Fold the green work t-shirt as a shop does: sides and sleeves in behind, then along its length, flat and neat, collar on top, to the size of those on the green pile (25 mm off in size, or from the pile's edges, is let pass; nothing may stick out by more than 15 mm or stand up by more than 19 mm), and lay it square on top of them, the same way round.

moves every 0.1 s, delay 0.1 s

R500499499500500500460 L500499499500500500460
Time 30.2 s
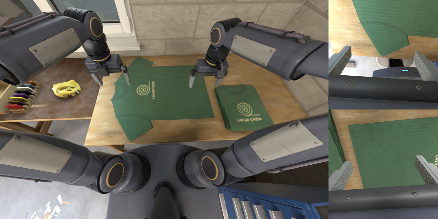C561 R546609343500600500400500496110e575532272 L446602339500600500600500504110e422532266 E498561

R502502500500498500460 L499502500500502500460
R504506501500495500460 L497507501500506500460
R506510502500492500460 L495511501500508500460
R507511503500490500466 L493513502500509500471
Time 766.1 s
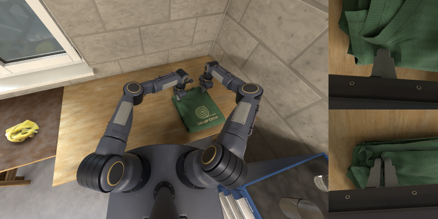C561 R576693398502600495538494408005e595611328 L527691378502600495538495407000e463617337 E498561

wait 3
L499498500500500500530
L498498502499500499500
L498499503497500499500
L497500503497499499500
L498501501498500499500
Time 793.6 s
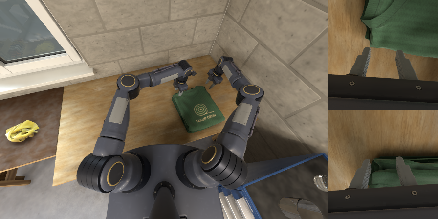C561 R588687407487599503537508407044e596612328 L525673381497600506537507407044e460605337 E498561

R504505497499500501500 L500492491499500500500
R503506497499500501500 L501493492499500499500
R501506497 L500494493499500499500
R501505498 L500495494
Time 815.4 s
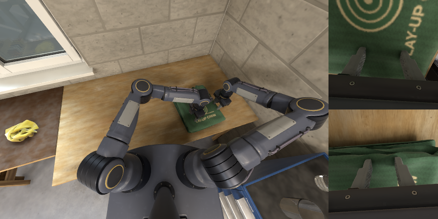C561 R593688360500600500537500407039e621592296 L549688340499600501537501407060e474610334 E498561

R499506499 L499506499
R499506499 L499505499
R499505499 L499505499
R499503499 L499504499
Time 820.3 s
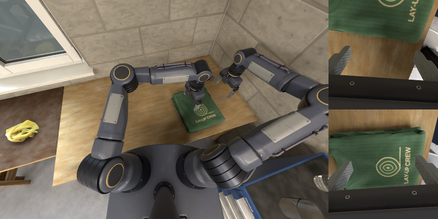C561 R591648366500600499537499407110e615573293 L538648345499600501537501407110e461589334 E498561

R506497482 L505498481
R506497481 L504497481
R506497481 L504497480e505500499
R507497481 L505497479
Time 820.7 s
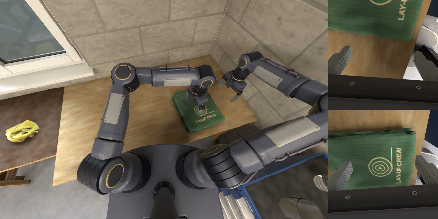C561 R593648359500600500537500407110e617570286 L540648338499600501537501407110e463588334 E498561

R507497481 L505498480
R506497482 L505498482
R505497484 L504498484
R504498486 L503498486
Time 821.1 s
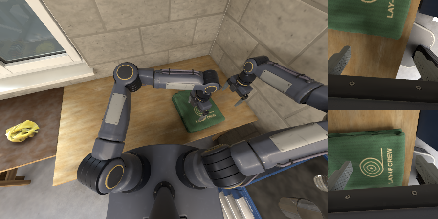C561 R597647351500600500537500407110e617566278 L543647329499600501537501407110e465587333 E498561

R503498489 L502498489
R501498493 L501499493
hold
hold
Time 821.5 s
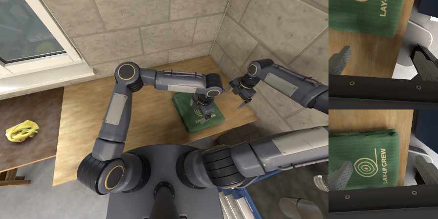C561 R599646346500600500537500407110e616564274 L545646325499600501537501407110e467585332 E498561

hold
R498503507500500500460e505510508
R497506516501500501460
R497508521500500502460
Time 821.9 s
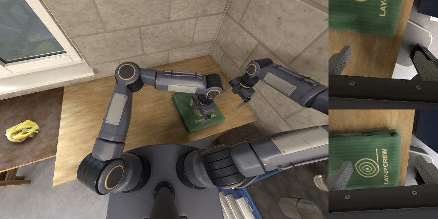C561 R599647348500600500537500407110e617565275 L545646325499600501537501407110e467586332 E498561

R497508522
R496509522501500501460
R496509522501500502463
R497510522 L499499498
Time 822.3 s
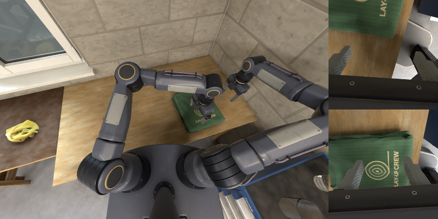C561 R597651359497600500537501407070e618572284 L545647325499600501537501407110e467586332 E498561

R496510522500499501500
R496511522500500502500
R496512522501500502500e499521520
R496513522501500502500
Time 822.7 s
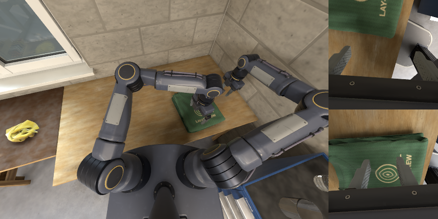C561 R596656368494600499537501407045e618579294 L545646325499600501537501407110e467585332 E498561

R496513521500500502500
R497513520500500502500
R497515520
R497516520501500502500
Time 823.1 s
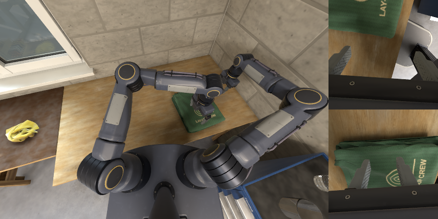C561 R595663378491600499537503407045e616588302 L545646325499600501537501407110e467585332 E498561

R497517521500500502500
R498518521500500502500
R497519520500500503500
R497520519500500503500
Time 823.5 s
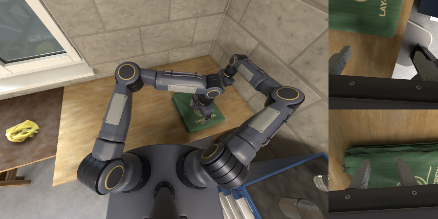C561 R594671388487599499537504407045e612596311 L545646324499600501537501407110e467585332 E498561

R497520517500500502500
R497519514500500502500e487522515
R498518512500500502500e488523512
R498516509 L499499499e500504501
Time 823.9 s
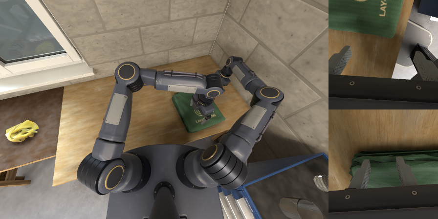C561 R593680395483598498537504407045e606605319 L545646324499600501537501407110e467585332 E498561

R497515507500500501500
R496514505500500502500
R497513503
R498512502500500501500
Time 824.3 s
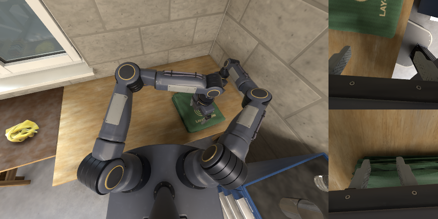C561 R593686399480598497537505407045e602613323 L545646324499600501537501407110e467586332 E498561

R498511502
R498510501500500501500
R498508500
R497506499
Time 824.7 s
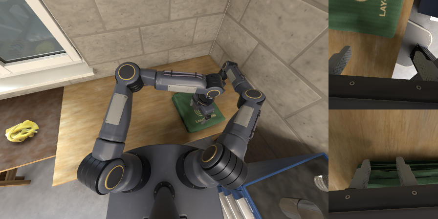C561 R592693400479598497537505407045e599617325 L545646324499600501537501407110e467586332 E498561

R497504499
R496503498
R496502497
R496501497
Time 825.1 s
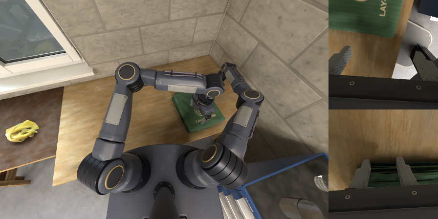C561 R591695400479598497537505407045e599618325 L545646324499600501537501407110e467586332 E498561

R496500497
R495499497
R496498497
R496498498
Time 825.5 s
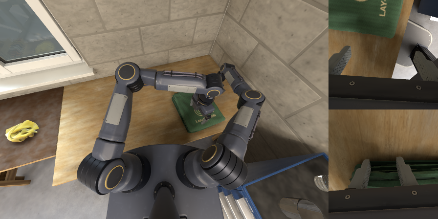C561 R590695399479598497537505407045e600618325 L545646324499600501537501407110e467586332 E498561

R496498498
R496498498
R496498497
R496498497
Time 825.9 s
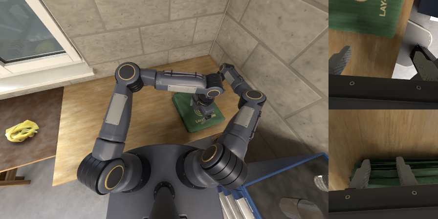C561 R588695399479598497537505407045e600617324 L545646324499600501537501407110e467586332 E498561

R496498498
R496498498
R496498498
R497498498
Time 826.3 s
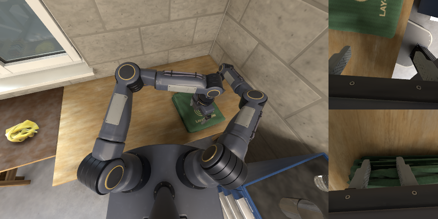C561 R587695398479598497537505407045e601617324 L545646324499600501537501407110e467586332 E498561

R497498498
R496498497
hold
hold
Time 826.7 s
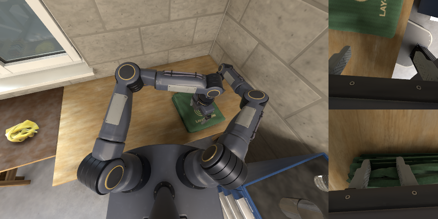C561 R586694397479598497537505407045e601616323 L545646324499600501537501407110e467586332 E498561

R499499499
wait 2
R501498500
R504498501
R506498502
R506497502
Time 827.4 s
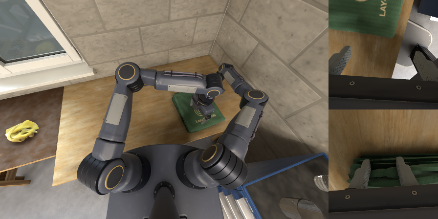C561 R586694398479598497537505407045e601616324 L545646324499600501537501407110e467586332 E498561

R505494501500500499500
R504490500501500497500
R502487500501500496500
R500487499501500497500
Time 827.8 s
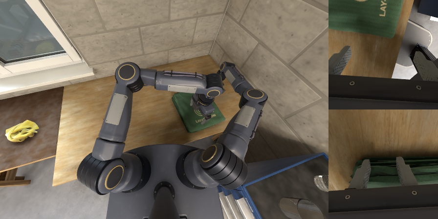C561 R589692399480598498537505407045e601615324 L545646324499600501537501407110e467586332 E498561

R497486498502500497500
R495486497502500496500
R493485497502500496500
R492486497501500496500e502491497
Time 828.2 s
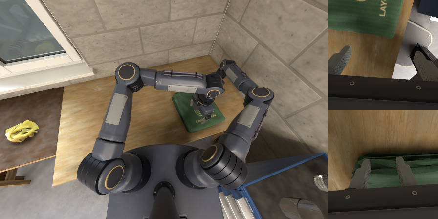C561 R589687399485599500537505407045e603609322 L545646324499600501537501407110e467586332 E498561

R492487497501500496500
R492488497501501496500
R492490496501501497500
R491490495501500497500
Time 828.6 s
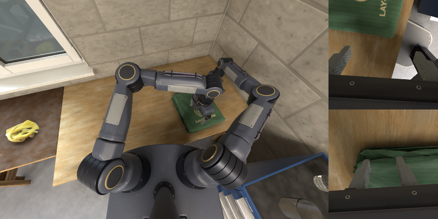C561 R585682398492600502537505407045e604605321 L545647324499600501537501407110e467586332 E498561

R491490495501500497500
R490492496501500498500
R491493496500500498500
R491494496500500498500
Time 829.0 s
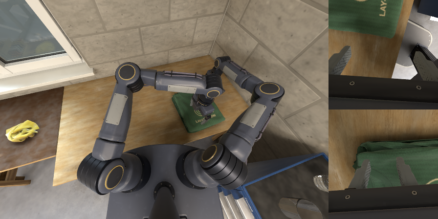C561 R582679396495600503537505407045e604600321 L545647324499600501537501407110e467586332 E498561

R493495496500500498500
R494496496500500498500
hold
R498498499
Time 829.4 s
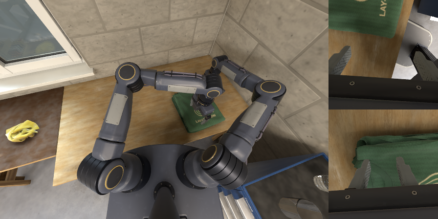C561 R579677395499600503537503407045e603598321 L545647324499600501537501407110e467586332 E498561

hold
hold
L496500504500496499460
L493501509499492498460
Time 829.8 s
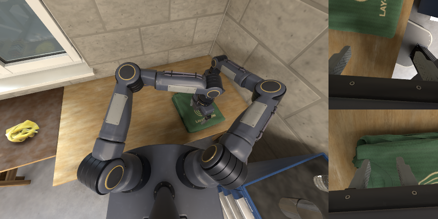C561 R579676395499600503537503407045e603598321 L545647324499600501537501407110e467586332 E498561

L491502512499490498460
L491503514499489498460
L490504515499489498460
L490504516500488498462e486507504
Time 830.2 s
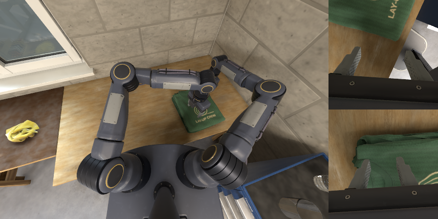C561 R579676395499600503537503407045e603598321 L542648330502600499550498413076e462587333 E498561

L489505516500488498500
L489506517499487498500
L488507518499487497500
L488507519499487497500
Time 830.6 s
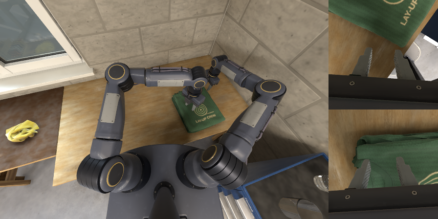C561 R579676395499600503537503407045e603598321 L537651339506600499567495426038e456589335 E498561

L488508520499486498500
L489509519500486498500
L489510520500486497500e488511503
L490510520499486497500
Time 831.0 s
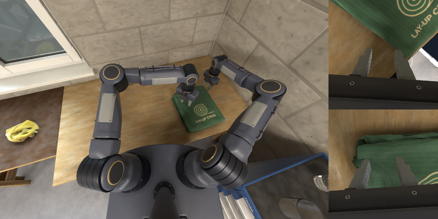C561 R579676395499600503537503407045e603598321 L533654346509600499579492439038e450591336 E498561

L490511520499485497500
L491512519499485497500
L492512518499486498500
L492513518500486498500
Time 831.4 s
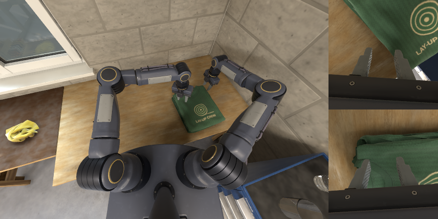C561 R579676395499600503537503407045e603598321 L529660357514599500591487461038e445595336 E498561

L493513518500486497500
L493514518499486497500e495513502
L493516518499485497500e496514502
L493517516499486497500e497513502
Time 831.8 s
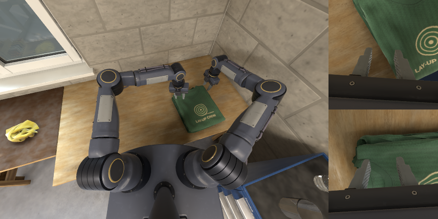C561 R579676395499600503537503407045e603598321 L526666365517598502597483482038e443598337 E498561

L494516515500486498500e497512501
L494517515500486498500
L495517514499487497500
L495516512499488497500
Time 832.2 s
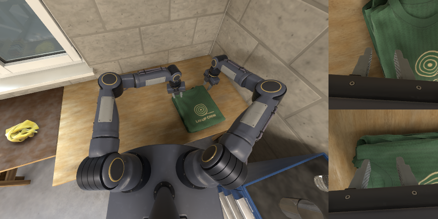C561 R579676395499600503537503407045e603597321 L524674372520598505598480503038e441603337 E498561

L495516511500487498500
L495515510500488498500
L495515510499489498500
L496514509499489498500
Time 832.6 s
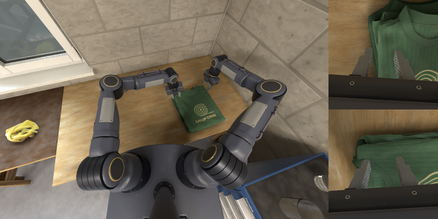C561 R579676395499600503537503407045e603597321 L522681378522597507595477521038e441607338 E498561

L497512507500489498500
L497510506500491498500
L498505503500495499500e500508501
hold
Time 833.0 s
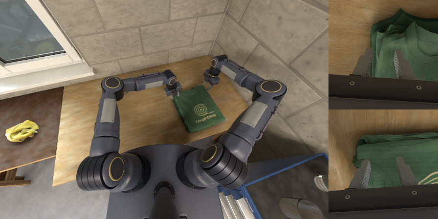C561 R579676395499600503537503407045e603597321 L521687381524597510590475535038e441610338 E498561

hold
hold
L500501499
L500504498
L500506498
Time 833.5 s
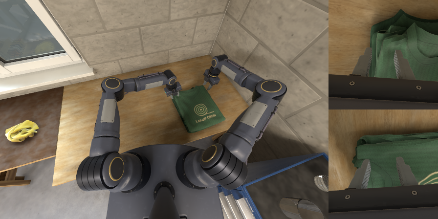C561 R579676395499600503537503407045e603597321 L521687381523597510590475535038e441611338 E498561

L499506498
L500506498
L500507498
L500507498
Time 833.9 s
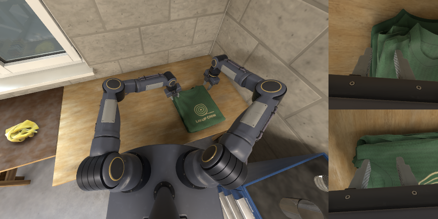C561 R579676395499600503537503407045e603597321 L521689381523597510590475535038e441613338 E498561

L499506499
L499505499
L500505498
hold
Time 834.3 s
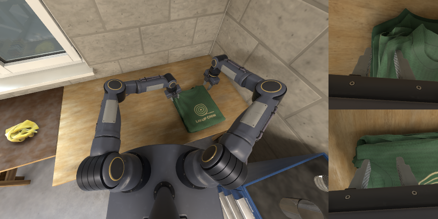C561 R579676395499600503537503407045e603597321 L521693380523597510590475535038e442614338 E498561

L499500499
hold
hold
L500500499500500499497
L501499499
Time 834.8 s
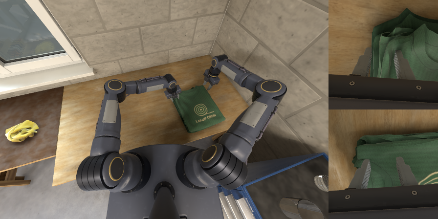C561 R579676395499600503537503407045e603597321 L521694380523597510590474535038e442614338 E498561

L501499499501500499500
L501499500501500499500
L500500500501500499497
L500500499500500498500
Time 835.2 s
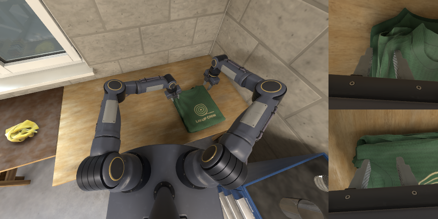C561 R579676395499600503537503407045e603597321 L522693380525596511590473535035e441615338 E498561

L500500499500500498497
L501499499
L501499500501500499497
L501500500501500498500
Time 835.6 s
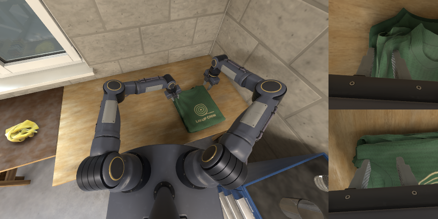C561 R579676395499600503537503407045e603597321 L523693381527596511589471535030e441615338 E498561

L500500500501500498497
L501500500501500498500
L501500499500500499497
L501499499
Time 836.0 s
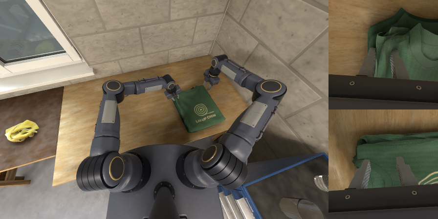C561 R579676395499600503537503407045e603597321 L523693381530595512588468535025e439615338 E498561

L501499499500500500497
L501499500
L501500500500500500497
L501499499
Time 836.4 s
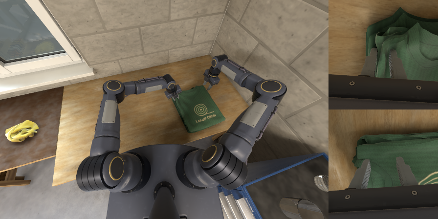C561 R579676395499600503537503407045e603597321 L524693381530595512588468535020e440615338 E498561

L500499499500500500497
L501499500500500501500
L501499500500500502497
hold
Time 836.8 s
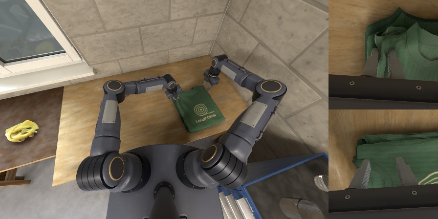C561 R579676395499600503537503407045e603597321 L524693381529595512588468535016e441615338 E498561

L500500500499500501497
L501500500499500501500
L501500499500500501497
hold
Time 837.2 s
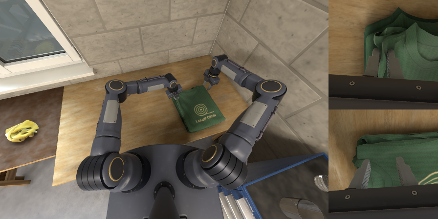C561 R579676395499600503537503407045e603597321 L525693382527596511589471535012e443615338 E498561

hold
hold
L499500499500500500497
L499499499500500500507
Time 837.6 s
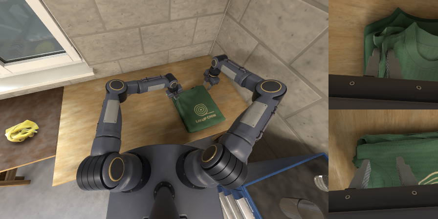C561 R579676395499600503537503407045e603597321 L525692382527596511589471535010e443615338 E498561

L499498498500500500507e500504500
L499498498
L498498499
L498498499500500499507
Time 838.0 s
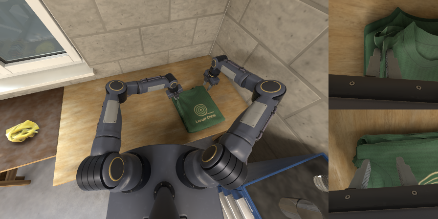C561 R579676395499600503537503407045e603598321 L525693381526596511589471535009e443616338 E498561

L497498498
L497498497500500500500
L496499497
L496499498500500500507
